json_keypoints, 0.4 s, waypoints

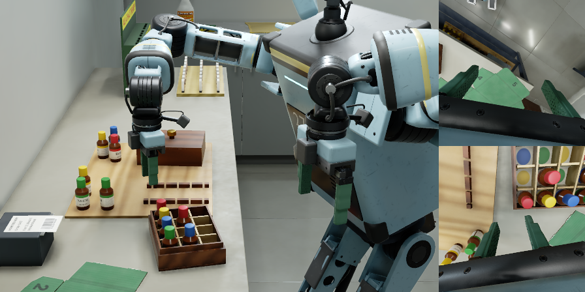R 479 -113 142, 0 0 -100, -3 100 0, 45. L 314 399 283, 0 0 -100, 0 100 0, 110. Base. Camera 818 1234 761, -33 -87 -37, -93 36 0
{"right": {"points": [478.6, -112.9, 262.4, 479.8, -145.4, 142.5, 477.6, -80.8, 142.4]}, "left": {"points": [313.5, 399.0, 403.3, 313.6, 463.9, 283.3, 313.7, 333.9, 283.4]}, "base": [0.0, 0.0, 0.000]}

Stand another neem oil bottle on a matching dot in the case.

{"right": {"points": [560.9, -245.9, 238.8, 562.2, -278.5, 118.9, 559.9, -213.9, 118.8]}, "left": {"points": [313.5, 399.3, 403.0, 313.6, 464.2, 283.0, 313.7, 334.2, 283.1]}}
